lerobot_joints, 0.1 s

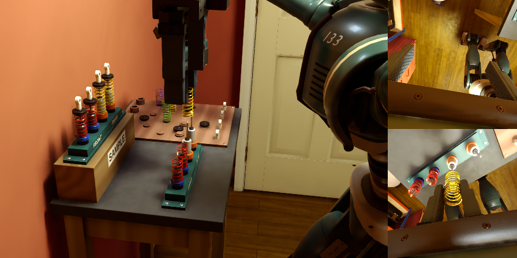R joints 114 28 -103 106 -70 83 -87, 405 -74 192, -1 -1 -100, -31 -95 1, 25. L joints 1 121 31 104 130 -108 29, 316 366 388, 0 0 -100, 0 -100 0, 110. Torso joints 405. Base. Camera 218 835 547, 17 -89 -43, -98 -19 1
{"right_j1.pos": 113.7, "right_j2.pos": 27.5, "right_j3.pos": -103.2, "right_j4.pos": 106.3, "right_j5.pos": -70.1, "right_j6.pos": 83.5, "right_j7.pos": -87.0, "right_grip.pos": 22, "left_j1.pos": 1.1, "left_j2.pos": 120.9, "left_j3.pos": 30.7, "left_j4.pos": 104.3, "left_j5.pos": 129.9, "left_j6.pos": -108.3, "left_j7.pos": 29.4, "left_grip.pos": 100, "t1.pos": 404.8, "forward.pos": 0.0, "left.pos": 0.0, "turn_left.pos": 0.0}

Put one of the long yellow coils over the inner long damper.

{"right_j1.pos": 113.3, "right_j2.pos": 27.5, "right_j3.pos": -103.5, "right_j4.pos": 106.5, "right_j5.pos": -70.6, "right_j6.pos": 83.1, "right_j7.pos": -86.9, "right_grip.pos": 19, "left_j1.pos": 1.1, "left_j2.pos": 120.9, "left_j3.pos": 30.7, "left_j4.pos": 104.3, "left_j5.pos": 129.9, "left_j6.pos": -108.3, "left_j7.pos": 29.4, "left_grip.pos": 100, "t1.pos": 404.7, "forward.pos": -0.1, "left.pos": 0.0, "turn_left.pos": 0.0}
